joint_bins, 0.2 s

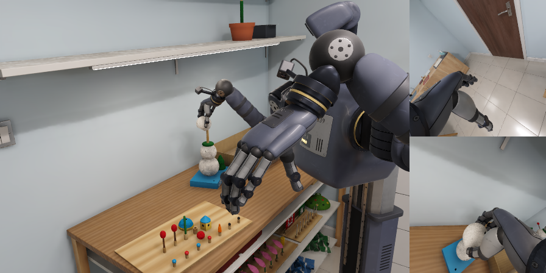R joints -25 42 69 128 21 -107 56, 240 -655 1086, 21 -16 -96, -1 -99 17, 58, tips 15 9 125, 21 81 125, 3 83 125, -13 76 121, -28 91 109. L joints 89 72 -49 114 82 -98 37, 471 351 1249, 0 0 -100, -100 0 0, 96, tips 15 12 123, 21 -106 124, 4 -106 125, -13 -107 122, -28 -104 102. Torso joints 743. Camera 694 764 1489, -29 -91 -30, -95 32 -5

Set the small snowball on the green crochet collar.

125 132 149 110 129 131 116 115 128 128 128 128 128 128 128 128 128 128 128 128 128 128 128 128 128 128 128 128 128 128 255 128 128 128 128 128 128 128 128 128 128 128 128 128 128 128 128
